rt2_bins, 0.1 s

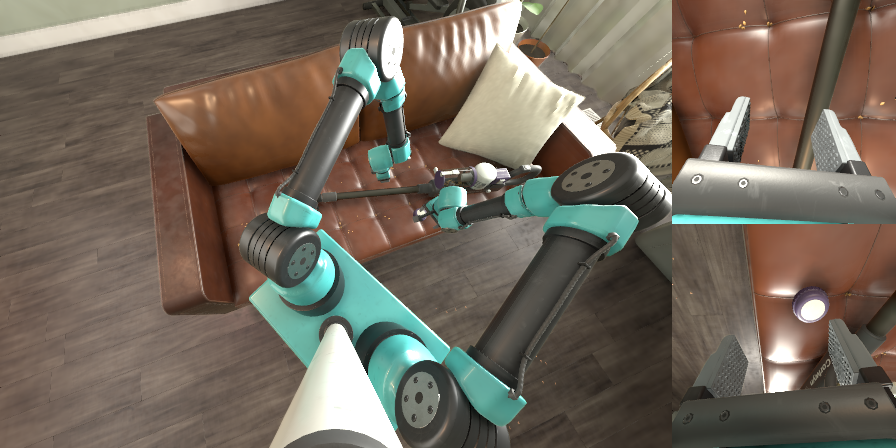R 558 6 601, 9 5 -99, 23 97 7, 80. L 579 284 618, 41 -1 -91, -63 -73 -27, 62. Camera 10 39 1475, 26 25 -93, 69 -72 0

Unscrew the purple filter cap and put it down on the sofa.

1 128 128 128 128 128 128 37 128 128 128 128 128 128 88
